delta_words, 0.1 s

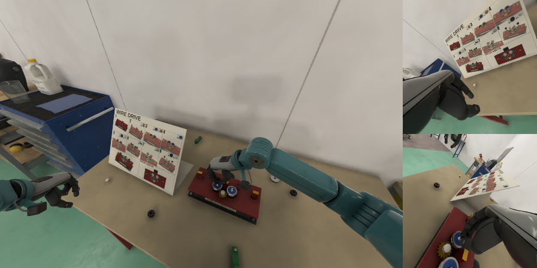R 66 480 333, 0 100 1, -83 -1 56, 17, tips 15 31 124, 24 63 125, 7 63 125. L -408 437 234, 0 100 0, 11 0 -99, 9, tips 15 -30 124, 15 -64 125, 6 -43 74. Base. Camera 600, 0 61 79, 100 0 0

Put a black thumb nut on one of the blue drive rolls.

R down 1 tipaway 0 close 15t502524491i498488496m500489495 L right 0 close 1t500500500i500500500m500500500
